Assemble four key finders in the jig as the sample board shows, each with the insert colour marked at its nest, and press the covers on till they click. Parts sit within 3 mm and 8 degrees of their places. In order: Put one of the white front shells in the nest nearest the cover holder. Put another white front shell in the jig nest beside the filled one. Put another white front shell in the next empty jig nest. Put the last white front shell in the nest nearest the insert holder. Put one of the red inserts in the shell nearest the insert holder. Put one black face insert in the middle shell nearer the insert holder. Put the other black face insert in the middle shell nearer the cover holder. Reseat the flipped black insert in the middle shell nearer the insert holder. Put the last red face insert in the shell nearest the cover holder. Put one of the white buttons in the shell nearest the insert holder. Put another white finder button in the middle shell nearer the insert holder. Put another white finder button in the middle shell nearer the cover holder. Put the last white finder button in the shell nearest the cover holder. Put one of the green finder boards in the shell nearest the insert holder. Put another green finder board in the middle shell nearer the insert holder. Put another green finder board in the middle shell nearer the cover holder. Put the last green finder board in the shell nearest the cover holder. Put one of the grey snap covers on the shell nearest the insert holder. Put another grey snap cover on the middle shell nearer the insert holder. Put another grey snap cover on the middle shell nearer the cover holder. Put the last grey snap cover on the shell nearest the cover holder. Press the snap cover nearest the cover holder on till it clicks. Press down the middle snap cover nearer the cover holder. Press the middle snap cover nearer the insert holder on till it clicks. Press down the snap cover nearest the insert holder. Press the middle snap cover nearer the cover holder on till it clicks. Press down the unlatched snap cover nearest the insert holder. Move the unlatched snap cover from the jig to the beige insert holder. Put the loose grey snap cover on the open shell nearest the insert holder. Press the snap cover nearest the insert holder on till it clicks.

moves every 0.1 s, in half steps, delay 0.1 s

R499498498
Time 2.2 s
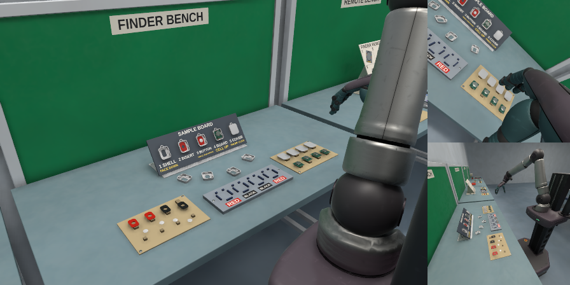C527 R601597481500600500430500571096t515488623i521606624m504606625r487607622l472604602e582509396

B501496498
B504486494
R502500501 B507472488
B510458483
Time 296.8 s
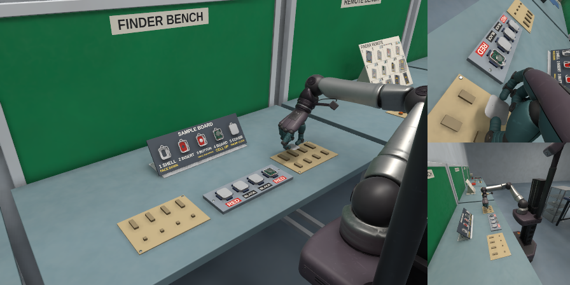C527 R566643514500600501420501440017t517524606i518569608m506544565r490542558l478541553e644583468

R402512387e483472493
R411518397500502500500e480478501
R432524420
R454526444
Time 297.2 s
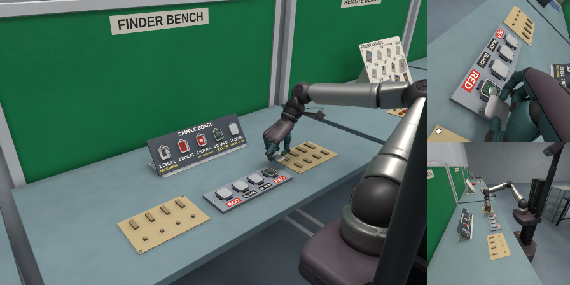C527 R550644497500600500419500441017t517524606i518569608m506545564r490542558l478541553e642578467

R475520468500502502500
hold
hold
hold
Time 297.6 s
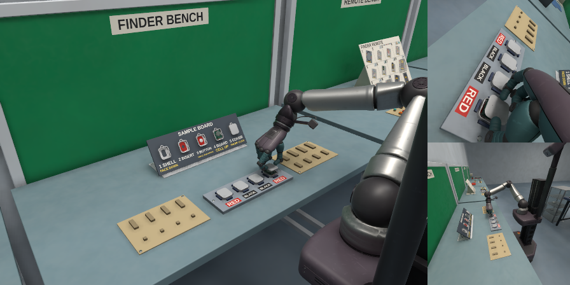C527 R544648490500600500419500442017t517524606i518569608m506545564r490542558l478541553e640577468

hold
R500510500500502500500
R500518500500504500500
R500524500
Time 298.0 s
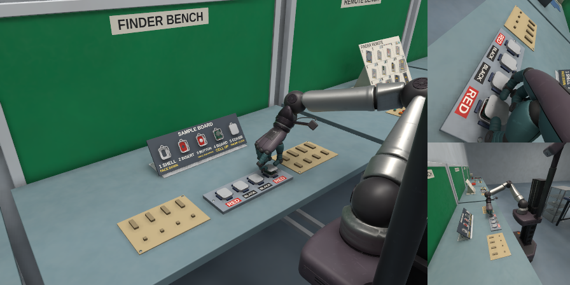C527 R544649490500600500418500443017t517524606i518569608m506545564r490542558l478541553e640578468

R500520500t500502499i500497499
R500514498t500501500i500499500
Rt500499500i500501500
R500502498t500496500i500504500
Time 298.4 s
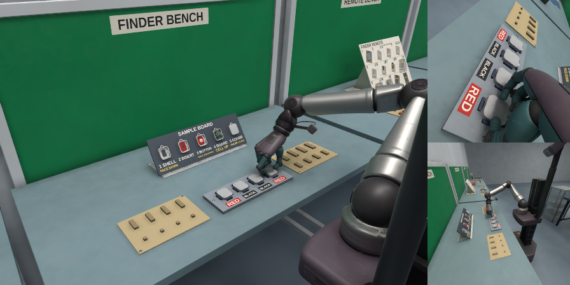C527 R544652490500600500417500444017t517524607i517568608m506545564r490542558l478541553e640579468

Rt499494500i499506500
Rt498494500i499506500m500499504r500500502l500500502
Rt498495500m500500506l501497503
Rt500499500m500500506r500499506l501498504
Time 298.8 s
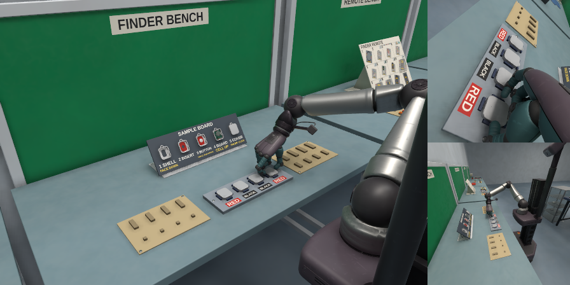C527 R544652490500600500417500444026t516518607i517575608m506544566r490542559l478541554e640579468

Rm500500506l500500503
Rt501501500r500499505l500500503
Rt500501500
Rm500500501
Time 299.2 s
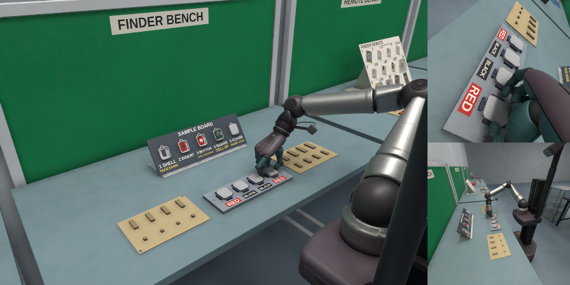C527 R544652490500600500417500444027t516518607i516576608m506544573r490541565l478540558e640579469

Rl500500501
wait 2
R500488498500500502500r500500501
R502474498497500506500
R504450501492496513500
R505436505484494522500
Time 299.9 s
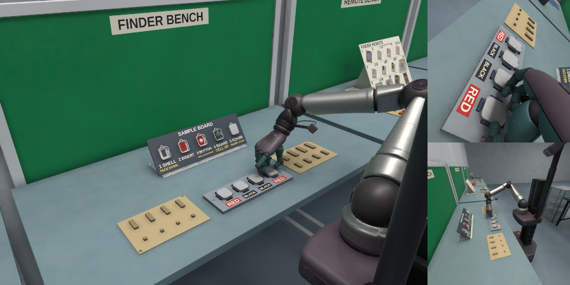C527 R544650490499600499417498444026t516518607i516576608m506544574r490540566l478539559e641579468

R507436509482492525500
R506448511482494525500
R505468507487496518500
hold
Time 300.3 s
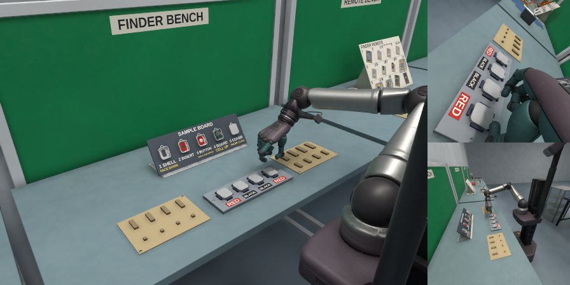C527 R544641491486599490421483442026t516518607i516576608m506544574r490540566l478539559e645584468

hold
R500498498
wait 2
Rt504502501i499503502m500500501
Rt526515504i499519507m499499515r500499505l500500501
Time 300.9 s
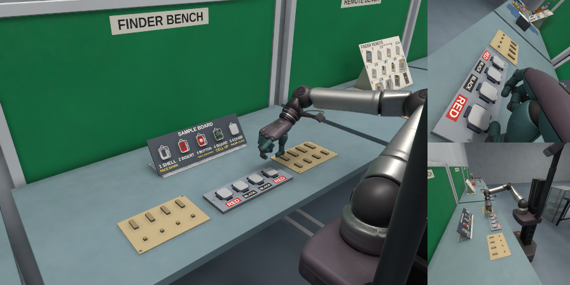C527 R545640491483598488422479442026t516518607i516576608m506544574r490540566l478539559e646586469

Rt545535497i502544504m497528546r498507532l500500517
Rt547554483i506553495m497581544r495547553l492523541
Rt525562469i508547482m499602514r491592534l483565536
Rt498554468i509525484m501578486r492591502l481580509
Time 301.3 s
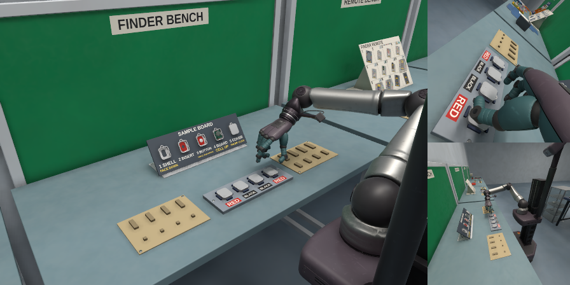C527 R545640491483598488422479442030t561549606i518618614m504571621r488548601l479540579e646586469

Rt487533479r498556482l485559486
Rt491512491i502498502m500507494l495519489
Rt496495505i494477519m499478513r502495504l497504496
Rt494480513i491444530m499430515r503457517l501484510
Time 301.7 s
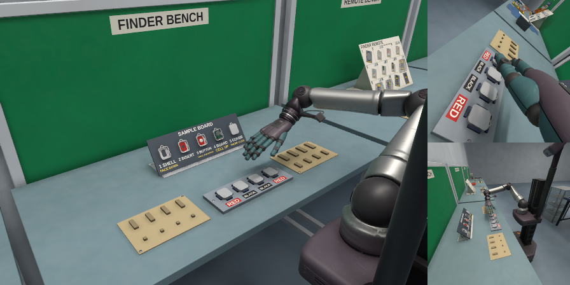C527 R545640491483598488422479442028t560602574i526642599m504648607r482639604l458618589e646586469

Rt483466514i492420522m501404481r506414498l512444510
Rt471457504i498428507m503424455r506415461l520423482
Rt471464494i501459497m502465455r504448451l516441460
Rt479475493i501484496r502485467l511477461
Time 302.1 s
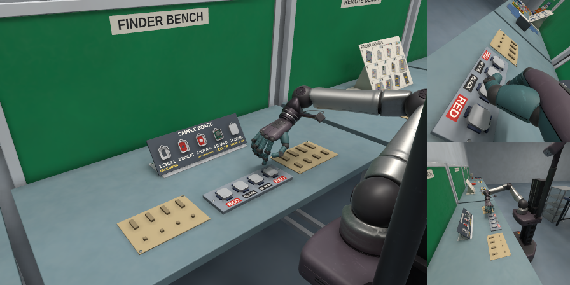C527 R545640491483598488422479442000t543570588i516564628m505551597r488554604l467562600e646586469

Rt491489496i500496499m500499492
Rt493497495m500500497r500499494l501500495
R500504498t496499498r500500495
R500510498t497499498i500499500r500501496
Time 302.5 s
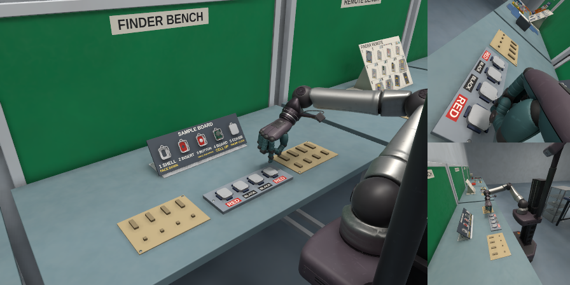C527 R545640491483598488422479442000t524545583i517549625m506544575r490539570l478538561e646586469

R500520498
R500530498t499500499
R500534498t500500499
R500532498
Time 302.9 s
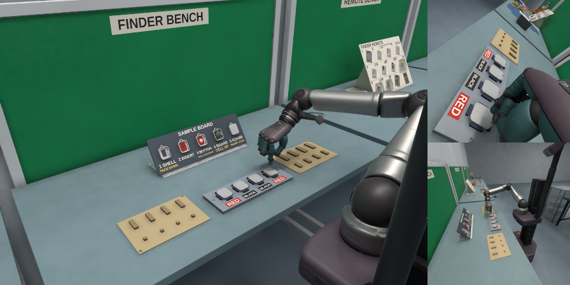C527 R545642491483598488422479442000t521544581i517548625m506544574r490540566l478538560e646587469

R500526498
R500518498
R500512498
R498506498
